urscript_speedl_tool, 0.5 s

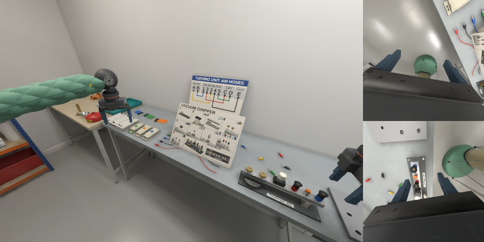R 518 379 231, 0 100 0, -39 0 -92, 70. L -328 313 549, 0 100 0, 99 0 16, 110. Base. Camera 572, 0 50 87, 100 0 0

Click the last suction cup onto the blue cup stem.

halt
